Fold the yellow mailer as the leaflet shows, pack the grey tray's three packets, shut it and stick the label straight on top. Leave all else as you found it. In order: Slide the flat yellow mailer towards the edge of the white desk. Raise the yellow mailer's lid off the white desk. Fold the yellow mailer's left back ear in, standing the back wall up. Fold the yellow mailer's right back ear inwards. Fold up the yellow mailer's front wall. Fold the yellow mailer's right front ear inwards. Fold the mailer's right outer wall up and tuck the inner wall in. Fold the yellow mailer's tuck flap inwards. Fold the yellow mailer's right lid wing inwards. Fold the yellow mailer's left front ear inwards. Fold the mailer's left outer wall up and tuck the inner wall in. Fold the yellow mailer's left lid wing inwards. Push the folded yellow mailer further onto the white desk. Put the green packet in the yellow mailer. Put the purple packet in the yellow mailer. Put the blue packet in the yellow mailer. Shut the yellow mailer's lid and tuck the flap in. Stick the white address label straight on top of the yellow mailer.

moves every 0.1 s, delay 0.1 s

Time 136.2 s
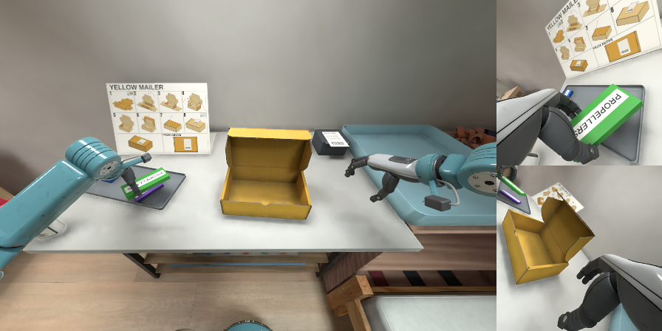C542 R582588322492598517458481589072t515504624i521590625m504590625e638543233 L410605335505600502565498424060t515491625i521416626m504416625e385578257 E500542

L554497483500521498500
L556497485499521498500
L556497490499519499500
L556497495500518499500
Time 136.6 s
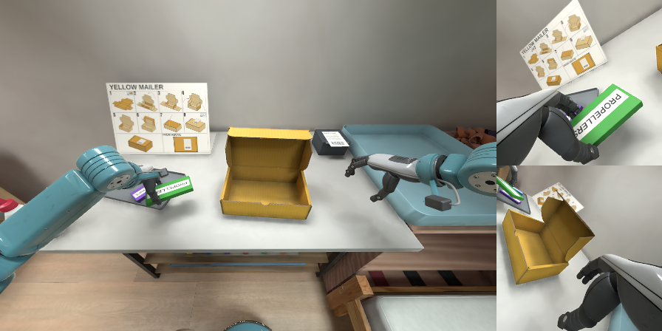C542 R582587322492598517458481589072t515504624i521590625m504590625e638543233 L433604328507600500539497408060t515491625i521416626m504416625e387580258 E500542

L556497498500517500500
L557497500500517500500
L557497502500516501500
L557497503500516501500e534502527
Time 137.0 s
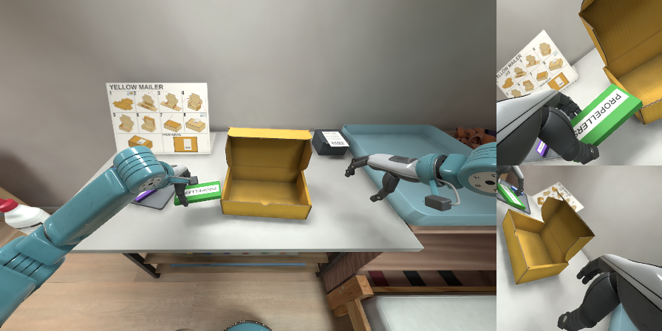C542 R582587322492598517458481589072t515504624i521590625m504590625e638543233 L457602327506600498515497401060t515491625i521416626m504416625e399584268 E500542

L557498504501516501500e535499525
L557498505501516501500e537498523
L557498506501515501500t501489499m500504499e539497521
L556498507501515501500e539495520
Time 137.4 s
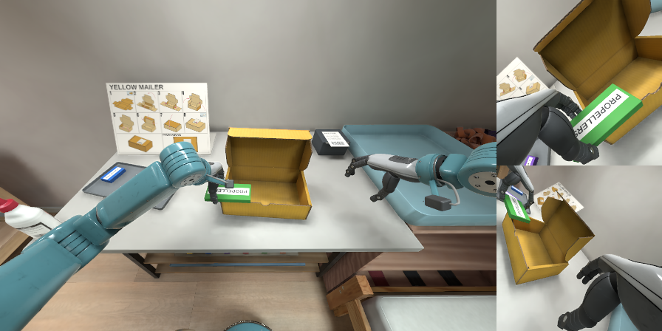C542 R582587322492598517458481589072t515504624i521590625m504590625e638543233 L481602329503600498491498400060t515491625i521416626m504416625e414585279 E500542

L553498509502514501500
L548498510502513501500
L540498511501510501500
L530499512501507500500
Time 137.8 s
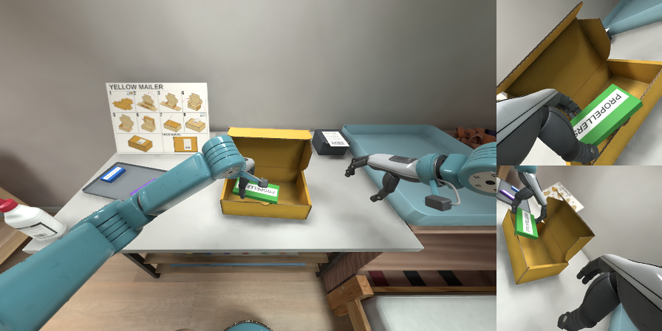C542 R582587322492598517458481589072t515504624i521590625m504590625e638543233 L505601333500600499471499404060t516491624i521416626m504416625e434581287 E500542

L518502514501504500500
L508508516501502500500
L503521519
L502534521
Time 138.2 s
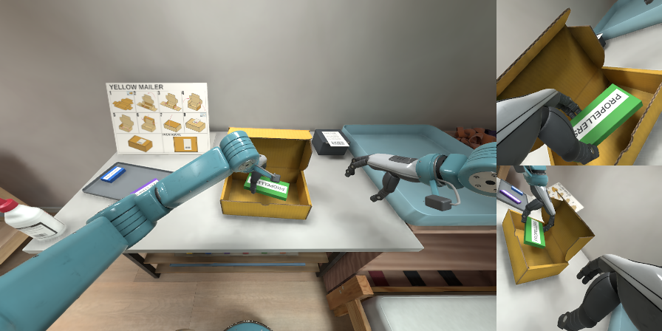C542 R582587322492598517458481589072t515504624i521590625m504590625e638543233 L510603339499600500467500406060t516491624i521416626m504416625e438579289 E500542

L501541520500500499500
L501543517
L500536512
L500527506
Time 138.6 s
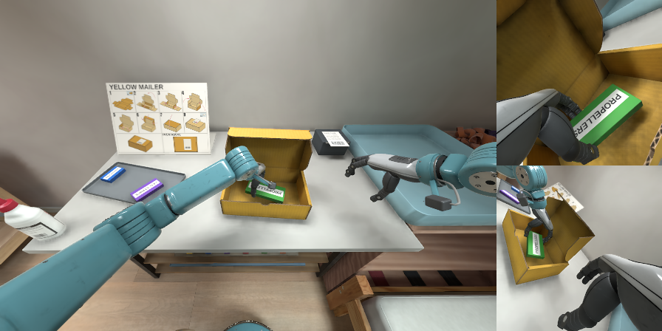C542 R582587322492598517458481589072t515504624i521590625m504590625e638543233 L510620347500600499467499406060t516491624i521416626m504416625e440583286 E500542

L500518502
L500513500e499502498
L500507499
hold
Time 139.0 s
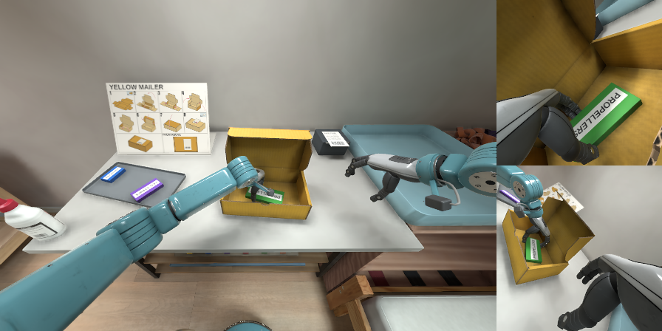C542 R582587322492598517458481589072t515504624i521590625m504590625e638543233 L511627348500600500467500406060t516491624i521416626m504416625e441586285 E500542

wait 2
Lt500495500i500503500m500502500
Lt500499500i500500501m500501500
Lt500501500i500499500m500499500
Lt500502500i500499500m500498500
Lt500502500i500498500m500498500
Lt500503500i500497500m500497500
Lt500507500i500492500m500492500
Lt500506500i500494499m500493500
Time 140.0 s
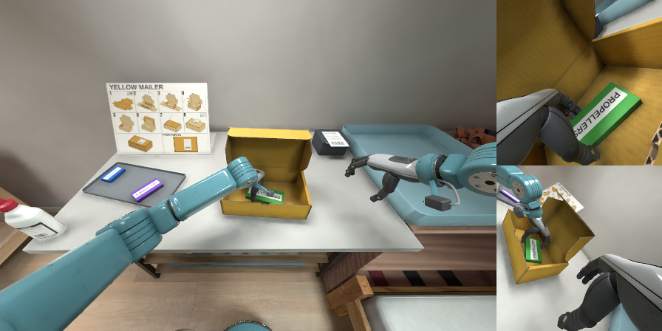C542 R582587322492598517458481589072t515504624i521590625m504590625e638543233 L510627348500600500467500406066t515494624i521413626m504413625e441586285 E500542

hold
hold
L500498500i500499500
L500494501
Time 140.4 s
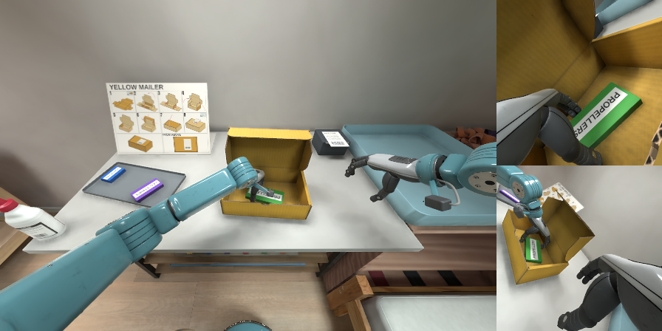C542 R582587322492598517458481589072t515504624i521590625m504590625e638543233 L510627348500600500467500406078t515500624i521407625m504407625e441586285 E500542

L500484499
L500471496
L499459489
L498453480
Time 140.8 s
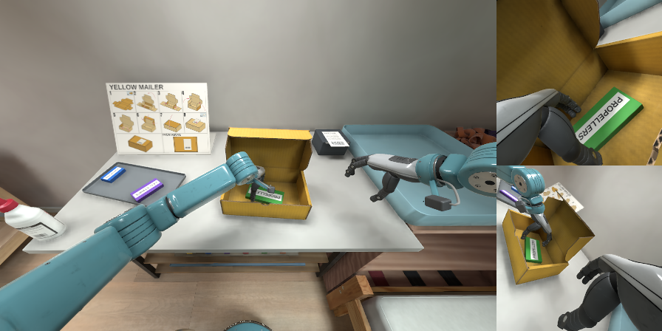C542 R582587322492598517458481589072t515504624i521590625m504590625e638543233 L510618347500600500467500406079t515500624i521406625m504407625e440583287 E500542

L497458475
L497469476
L492482481e490496502
L482494487499498501500
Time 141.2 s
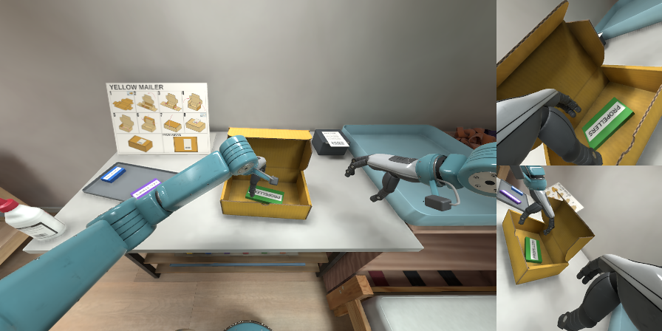C542 R582587322492598517458481589072t515504624i521590625m504590625e638543233 L509604338500600501467501406079t515500624i521406625m504407625e438581288 E500542

L468501492499496500500
L455503495500494500500
L447503496500494500500
L444504498500493500500
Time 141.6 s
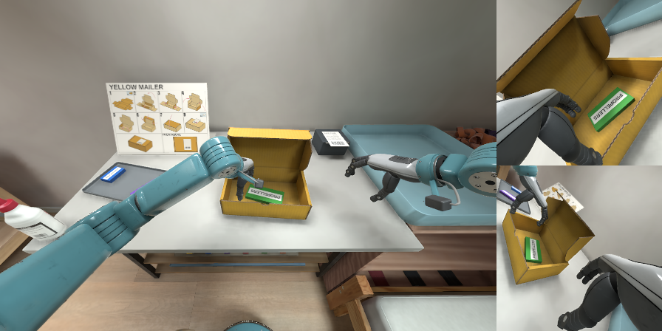C542 R582587322492598517458481589072t515504624i521590625m504590625e638543233 L497602334500600500472500404079t515500624i521406625m504407625e427582285 E500542

L443504499499492501500
L443504500499492501500e457496479
L443504500500492500500
L442504500500491500500
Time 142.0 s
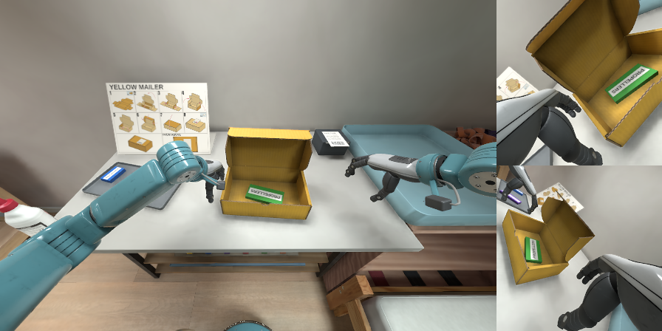C542 R582587322492598517458481589072t515504624i521590625m504590625e638543233 L470604333500600500484500401079t515500624i521406625m504407625e404583274 E500542

L442503501500490500500
L442503502500490501500
L443504502500489501500
L445504502500487500500
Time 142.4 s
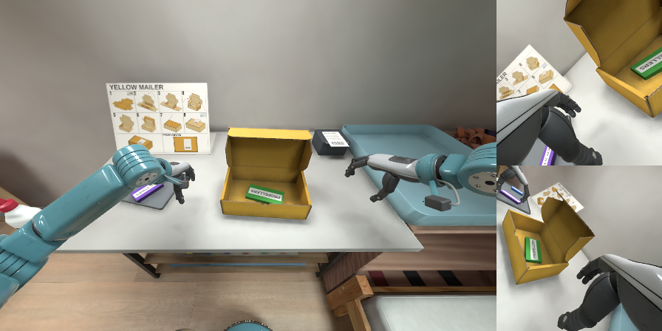C542 R582587322492598517458481589072t515504624i521590625m504590625e638543233 L448606333500600500496500400079t515500624i521406625m504407625e393580265 E500542

L450504503500486500500
L456503504500486500500
L462503507500484500500e491492492
L466503509500482501500e496495499
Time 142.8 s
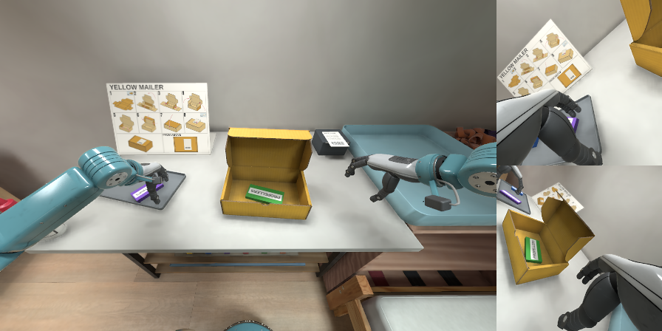C542 R582587322492598517458481589072t515504624i521590625m504590625e638543233 L425607335500600500518500402079t515500624i521406625m504407625e383575255 E500542

L468503512499479501500
L470503515500477500500
L473502518500476500500
L476502519500475501500
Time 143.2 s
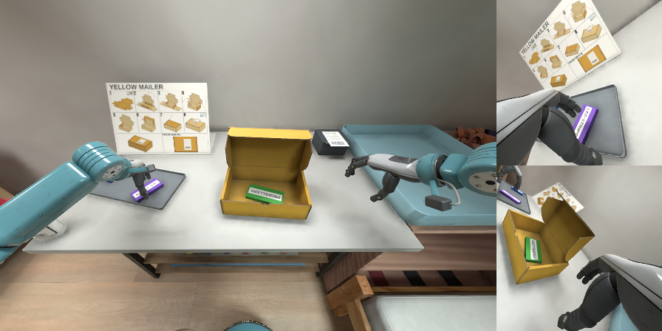C542 R582587322492598517458481589072t515504624i521590625m504590625e638543233 L411608340500600500548500412079t515500624i521406625m504407625e385576259 E500542

L480502520500475501500
L483502520500475500500
L488502516500480500500
L494501508500490501500
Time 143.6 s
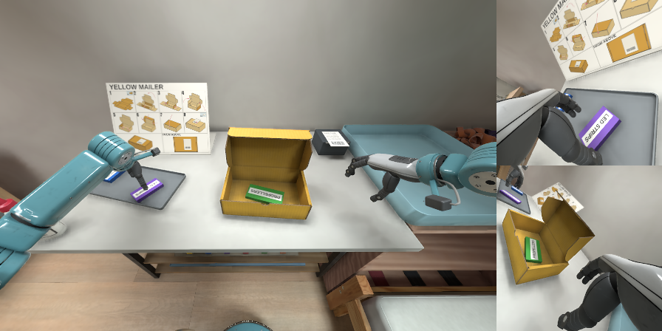C542 R582587322492598517458481589072t515504624i521590625m504590625e638543233 L403609349501600499576499435079t515500624i521406625m504407625e393577268 E500542

hold
hold
hold
L499514501t500499500i500501500
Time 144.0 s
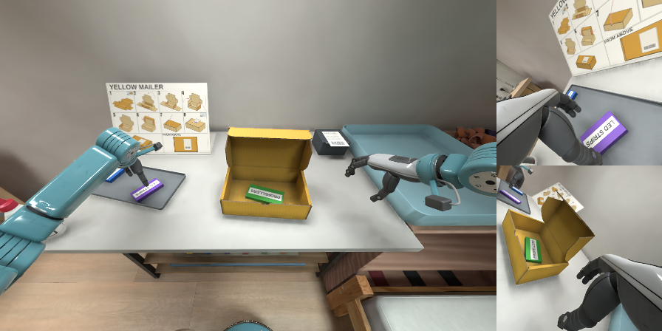C542 R582587322492598517458481589072t515504624i521590625m504590625e638543233 L402609350500600499579500439079t515500624i521406625m504407625e394577269 E500542

L498527502m500501500
L498530501
L499525501
L499520500
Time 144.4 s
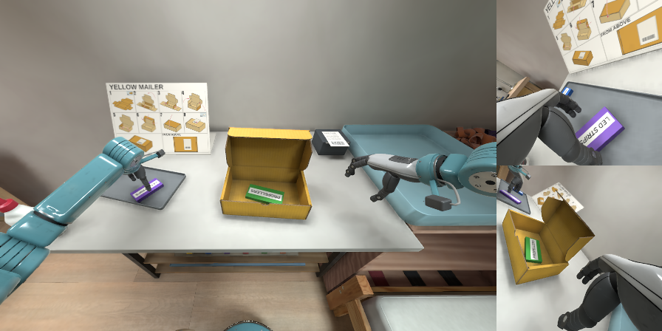C542 R582587322492598517458481589072t515504624i521590625m504590625e638543233 L402618350500600499579500439078t515500624i521407625m504407625e395580267 E500542

L499517500
L500514500
L501511500
hold
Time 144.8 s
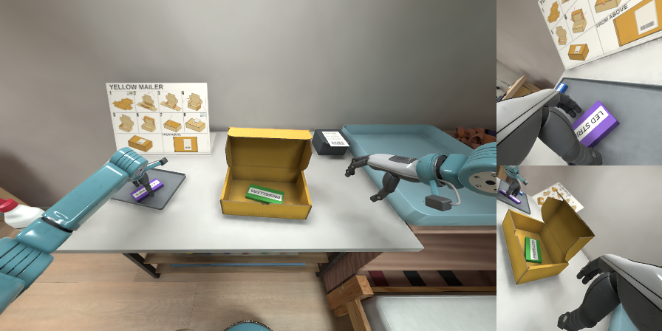C542 R582587322492598517458481589072t515504624i521590625m504590625e638543233 L401625350500600499579500439077t515500624i521407625m504407625e396583266 E500542

L500501500
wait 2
Lt500494500i500506500m500505500
hold
Li500506500m500505500
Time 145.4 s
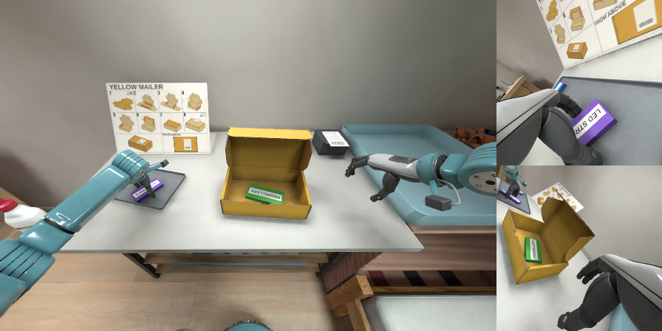C542 R582587322492598517458481589072t515504624i521590625m504590625e638543233 L401627350500600499579500439075t516499624i521408625m504408625e396583266 E500542

Lt499495500i500506500m500505500
Lt499495500i500506500m500505500
Lt500495500i500505500m500505500
Lt500495500i500505500m500505500
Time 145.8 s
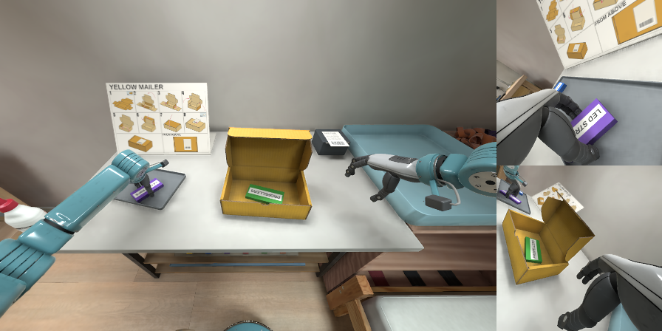C542 R582587322492598517458481589072t515504624i521590625m504590625e638543233 L401627350500600499579500439061t515492624i521417625m504415625e396583266 E500542

Lt500495500i500505500m500505500
Lt500501500i500501500m500505500
Lt501500500m501500500
Lt500495500i500502500m500500499
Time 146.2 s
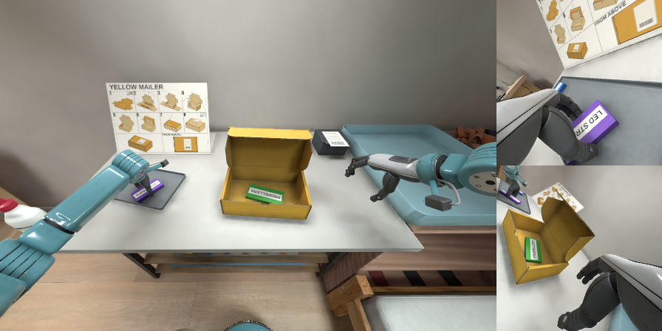C542 R582587322492598517458481589072t515504624i521590625m504590625e638543233 L401627350500600499579500439054t515490624i521420625m504421625e396583266 E500542

Lt500490500i500505500m500501500
Lt500488499i500507499m500503499
hold
Lt501489499i500508499m500505499
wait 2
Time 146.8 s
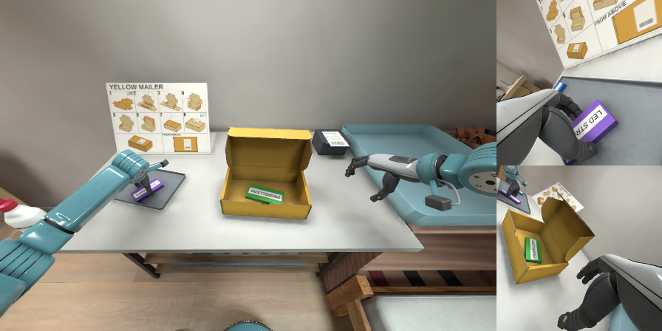C542 R582587322492598517458481589072t515504624i521590625m504590625e638543233 L401627350500600499579500439051t515487624i521421625m504420625e396583266 E500542

Lm500504500
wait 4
L500481500e494491502
L500463500
L500460500500501500500
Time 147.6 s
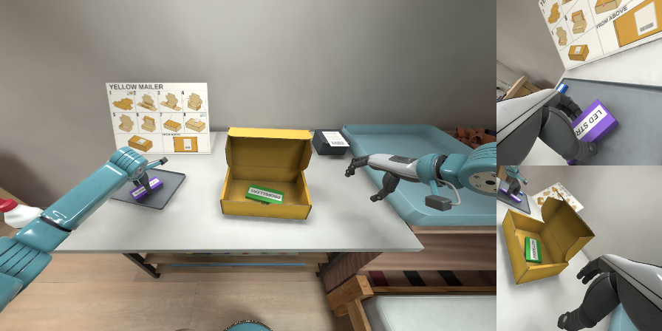C542 R582587322492598517458481589072t515504624i521590625m504590625e638543233 L401621350500600500579500439051t515487624i521421625m504421625e395582266 E500542

L502469498
L509477492500505500500
L518482484500510500500
L529485474500515499500
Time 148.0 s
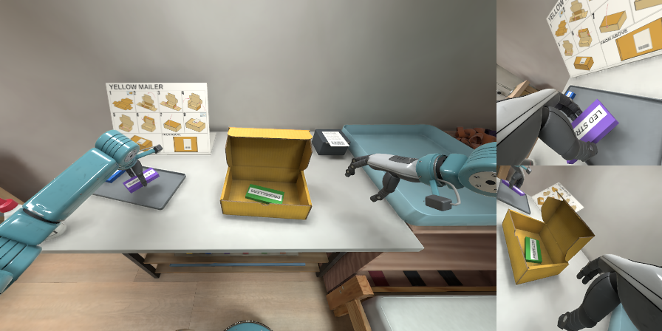C542 R582587322492598517458481589072t515504624i521590625m504590625e638543233 L405608347500600500574500433051t515487624i521421625m504421625e391577266 E500542

L538487468500519499500
L543490466499521500500
L545491465499522500500e493498490
L546493466499522499500e495499493
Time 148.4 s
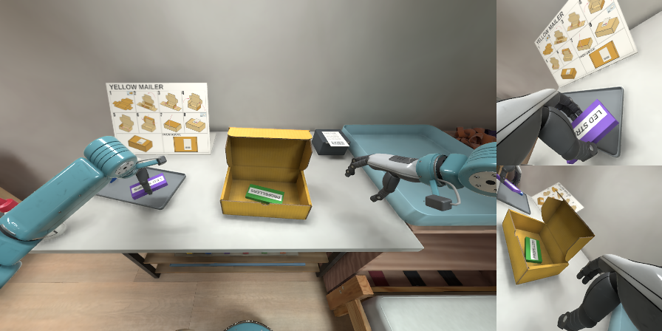C542 R582587322492598517458481589072t515504624i521590625m504590625e638543233 L420604335500600500555500416051t515487624i521421625m504421625e388578262 E500542

L547494467499523499500e499502497
L549495470499523500500e505505503
L551496472499523500500
L552497477499522499500
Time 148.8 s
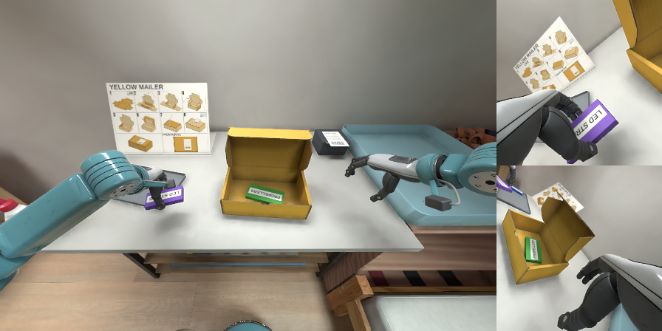C542 R582587322492598517458481589072t515504624i521590625m504590625e638543233 L443601320499600500520500402051t515487624i521421625m504421625e389579261 E500542

L553498482499522499500
L554499490499521500500
L555499498500519500500
L556500506500518499500
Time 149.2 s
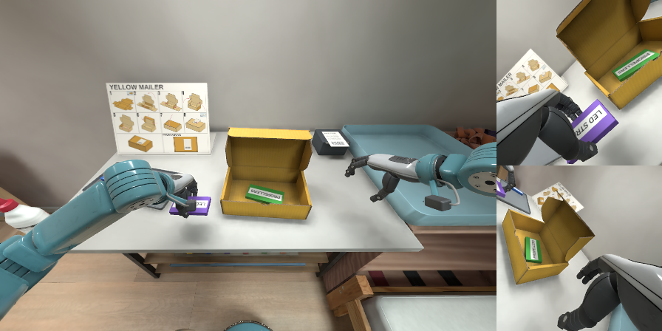C542 R582587322492598517458481589072t515504624i521590625m504590625e638543233 L463601315499600499493499400051t515487624i521421625m504421625e397583267 E500542

L556500510500517499500
L555500513500516499500
L555500516500516499500e538495524
L554500519500515499500
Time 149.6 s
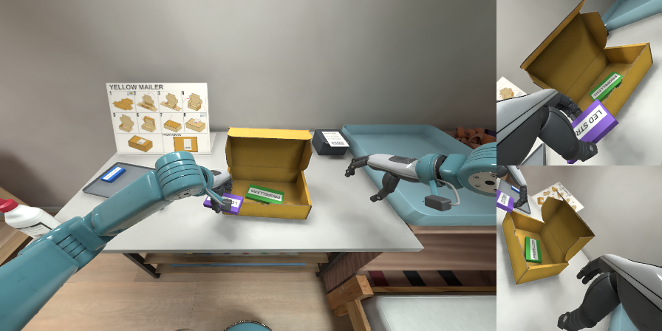C542 R582587322492598517458481589072t515504624i521590625m504590625e638543233 L486601320500600499469499405051t515487624i521421625m504421625e413585278 E500542

L553500521501515499500
L550500523501514499500
L544499524501512499500
L533499524501508499500
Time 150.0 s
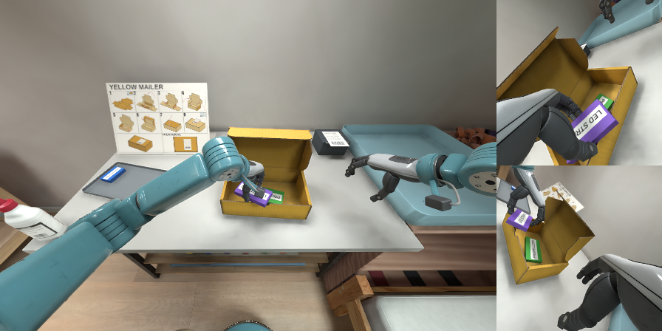C542 R582587322492598517458481589072t515504624i521590625m504590625e638543233 L508601329499600499450499414051t515487624i521421625m504421625e430581287 E500542

L522502523500505499500
L511511523
L504522523
L501534521501500500500
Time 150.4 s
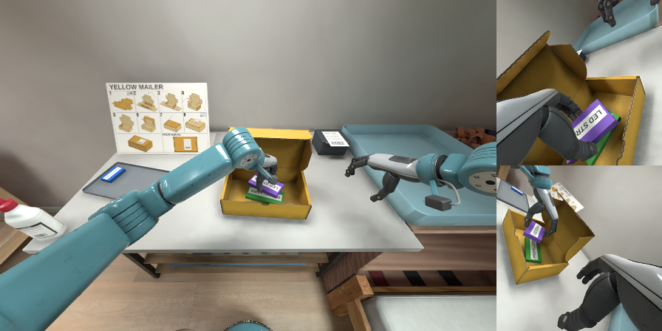C542 R582587322492598517458481589072t515504624i521590625m504590625e638543233 L517605339500600499444499417051t515487624i521421625m504421625e440578290 E500542

L500541519
L500537513
L500528507
L500520502
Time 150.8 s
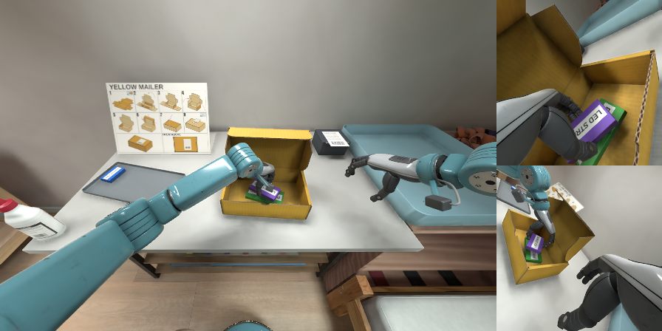C542 R582587322492598517458481589072t515504624i521590625m504590625e638543233 L517620345499600500444499417051t515487624i521421625m504421625e442582287 E500542

L500513500
L500506500
L500502500
hold
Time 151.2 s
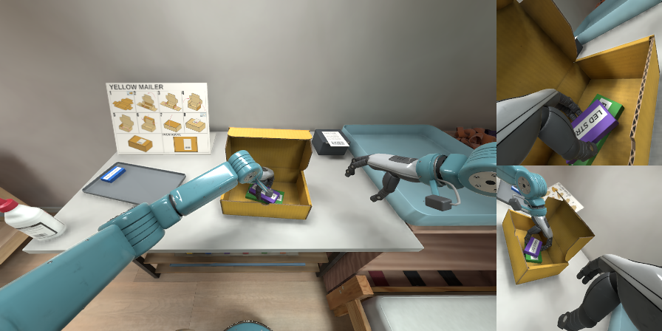C542 R582587322492598517458481589072t515504624i521590625m504590625e638543233 L517623345500600500444500417051t515487624i521421625m504421625e443584286 E500542

hold
Lt500495500i500504500m500502500
Lt500501500i500501500m500501500
Li500499500m500499500
Lt500501500i500498500m500498500
Lt500501500i500498500m500497500
Lt500503500i500497500m500497500
Lt500508500i500491500m500492500
Lt500507500
Lt500504500
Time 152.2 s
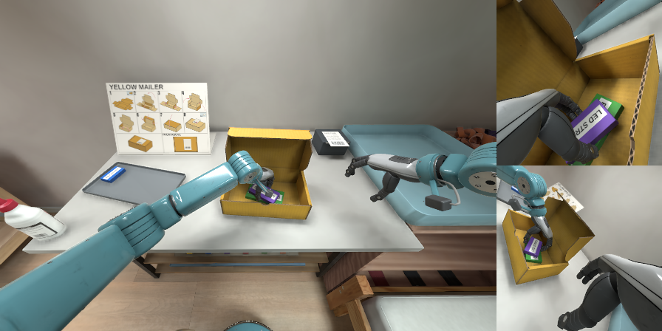C542 R582587322492598517458481589072t515504624i521590625m504590625e638543233 L517623345500600500444500417062t515492625i521416625m504416625e442584286 E500542

Lm500498500
L500498500
L500494500
L500483499e497492505
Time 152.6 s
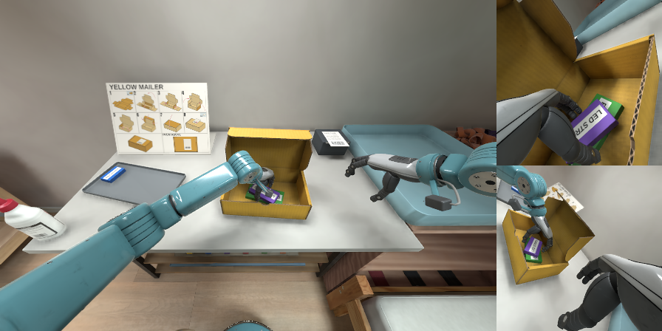C542 R582587322492598517458481589072t515504624i521590625m504590625e638543233 L517623345500600500444500417071t515496625i522410625m504411625e442584286 E500542

L500470495e495488508
L499460487e493487507
L498456478
L495463476499499500500
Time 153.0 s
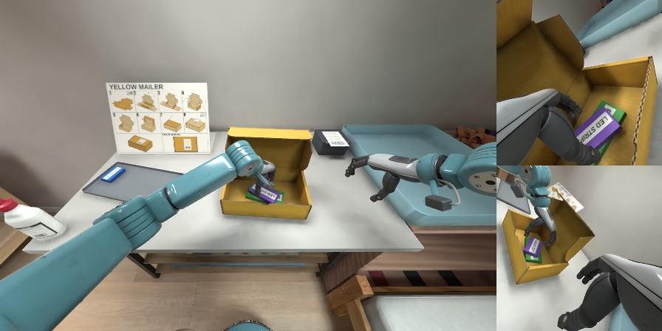C542 R582587322492598517458481589072t515504624i521590625m504590625e638543233 L517610342500600500444500417071t515496625i522410625m504411625e440579289 E500542

L490480480499497500500
L478493487499493499500
L461500492499487498500
L449501495498483497500
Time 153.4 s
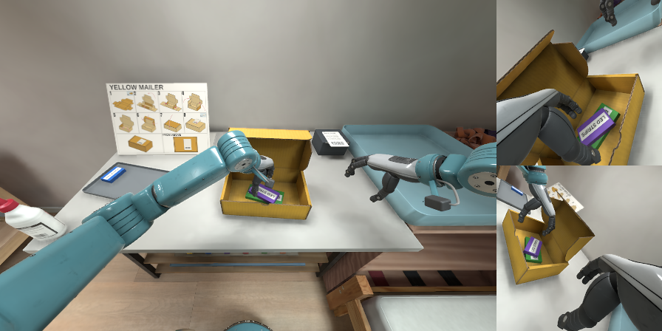C542 R582588322492598517458481589072t515504624i521590625m504590625e638543233 L512602335501600500448500414071t515496625i522410625m504410625e435579288 E500542

L443500497498481496500
L442500499499480496500
L442500500499480497500
L442500502499480497500e462500480
